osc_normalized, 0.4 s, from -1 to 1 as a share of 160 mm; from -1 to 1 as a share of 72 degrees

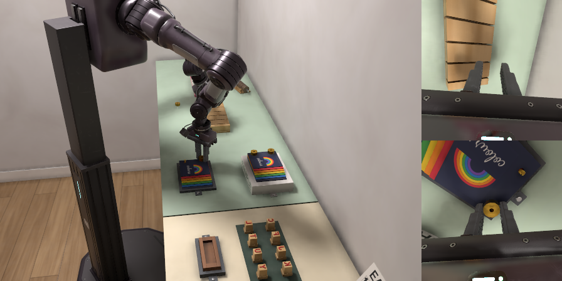R 250 -249 45, 0 0 -100, -25 97 0, 25. L 496 -14 125, 52 -7 -85, 76 -41 50, 28. Base. Camera -513 -1357 913, 51 70 -51, 80 -59 -2

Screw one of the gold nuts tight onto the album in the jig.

[-0.001, -0.006, -0.001, -0.001, 0.001, -0.665, 1.00, 0.000, 0.000, 0.000, 0.000, 0.000, 0.000, 0.50, 0.000, 0.000, 0.000]
